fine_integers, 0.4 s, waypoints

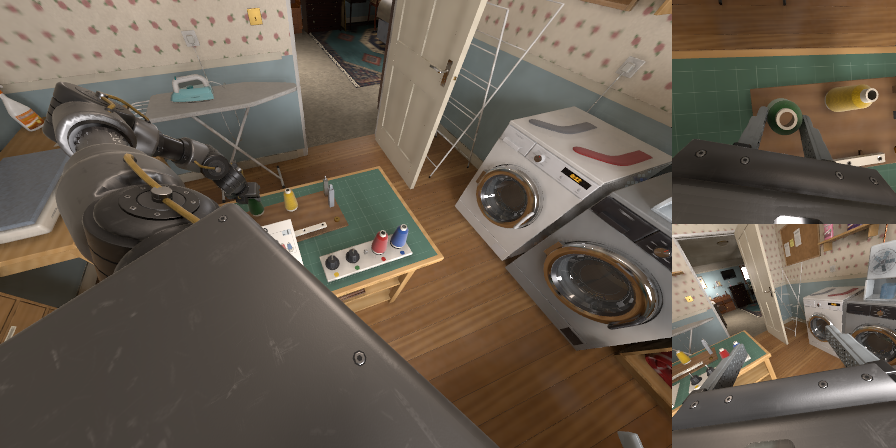R 370 -359 1168, 88 47 -7, 47 -88 0, 110. L 317 708 947, 29 31 -91, 72 -69 -1, 45. Base. Head 43 54. Camera 103 50 1613, 43 40 -81, 68 -73 0
37048,-35935,116817,-20223,-5025,-18868,11000,31727,70775,94684,-26718,-11399,-5915,4467,0,0,0,7479,9452

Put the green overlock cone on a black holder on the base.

37109,-35976,116782,-20227,-5023,-18857,11000,38199,56534,101587,-28475,-7938,-6301,3442,-14,1,-4,7456,9454
